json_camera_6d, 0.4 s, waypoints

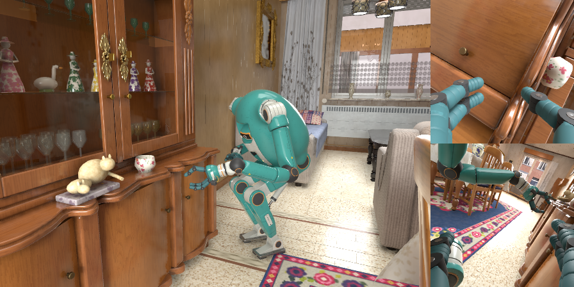R 136 120 1771, -3 26 -97, -91 -42 -8, 126, tips 0 -75 146, 12 74 147, -12 74 147. L -119 173 1365, -94 30 14, -33 -81 -48, 50, tips 0 34 146, 12 -33 147, -12 -33 147. Camera 652, 0 -98 -18
{"right": {"position": [0.136, 0.120, 1.771], "rotation": [0.423, -0.871, -0.249, -0.906, -0.416, -0.081], "gripper": 0.126, "thumb": [0.000, -0.075, 0.146], "index": [0.012, 0.074, 0.147], "middle": [-0.012, 0.074, 0.147]}, "left": {"position": [-0.119, 0.173, 1.365], "rotation": [0.031, 0.496, -0.868, -0.329, -0.815, -0.477], "gripper": 0.050, "thumb": [0.000, 0.034, 0.146], "index": [0.012, -0.033, 0.147], "middle": [-0.012, -0.033, 0.147]}}

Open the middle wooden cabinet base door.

{"right": {"position": [0.135, 0.183, 1.782], "rotation": [0.429, -0.870, -0.244, -0.903, -0.423, -0.080], "gripper": 0.126, "thumb": [0.000, -0.075, 0.146], "index": [0.012, 0.074, 0.147], "middle": [-0.012, 0.074, 0.147]}, "left": {"position": [-0.120, 0.234, 1.377], "rotation": [0.027, 0.497, -0.867, -0.319, -0.818, -0.479], "gripper": 0.050, "thumb": [0.000, 0.035, 0.146], "index": [0.012, -0.033, 0.147], "middle": [-0.012, -0.033, 0.147]}}
